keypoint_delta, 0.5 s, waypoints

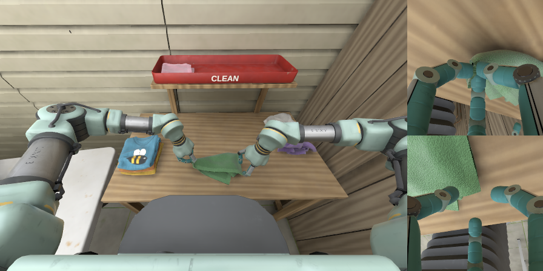R 193 556 305, -15 99 5, 63 14 -77, 44, tips 0 -30 147, 26 15 147, -26 15 147. L -61 573 351, 25 97 -1, 25 -6 97, 0, tips 0 8 142, 5 -6 141, -7 1 140. Base. Head 0 48. Camera 640, 0 75 67, 100 0 0

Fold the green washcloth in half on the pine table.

R535530502459477511425488503t500500500i500500500m501499500 L500500500508498526494501474t500478484i473519473m529511475 B500500500
